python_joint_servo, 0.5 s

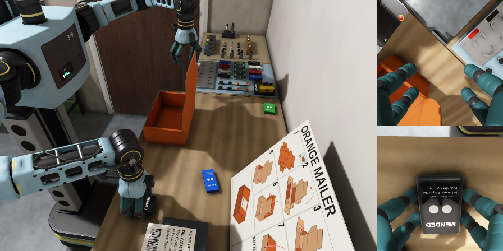R joints 69 75 -80 112 81 -83 -54, 422 -335 18, 0 0 -100, -1 100 0, 53, tips 19 -34 131, 19 35 131, -19 35 132, -19 -34 132. L joints 103 56 -92 103 99 -96 -90, 471 243 170, 0 0 -100, 73 68 0, 60, tips 18 38 131, 19 -38 131, -19 -37 131, -19 37 131. Torso joints 646. Base. Camera 613 -686 634, -11 74 -66, 99 14 0
right.servo_j([1.198, 1.309, -1.389, 1.953, 1.417, -1.441, -0.941])
right.gripper.move(0.053)
right.move_thumb(0.019, -0.034, 0.131)
right.move_index(0.019, 0.035, 0.131)
right.move_middle(-0.019, 0.035, 0.132)
right.move_ring(-0.019, -0.034, 0.132)
left.servo_j([1.795, 0.970, -1.611, 1.790, 1.727, -1.683, -1.564])
left.gripper.move(0.060)
left.move_thumb(0.018, 0.038, 0.131)
left.move_index(0.019, -0.038, 0.131)
left.move_middle(-0.019, -0.037, 0.131)
left.move_ring(-0.019, 0.037, 0.131)
torso.move(0.646)
base.move(0.000, 0.000, 0.000)

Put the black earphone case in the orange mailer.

right.servo_j([1.264, 1.296, -1.389, 1.981, 1.452, -1.500, -0.904])
right.gripper.move(0.036)
right.move_thumb(0.019, -0.023, 0.129)
right.move_index(0.019, 0.018, 0.128)
right.move_middle(-0.019, 0.020, 0.129)
right.move_ring(-0.019, -0.019, 0.128)
left.servo_j([1.797, 0.970, -1.610, 1.789, 1.729, -1.686, -1.565])
left.move_middle(-0.019, -0.038, 0.131)
left.move_ring(-0.019, 0.038, 0.131)
torso.move(0.644)
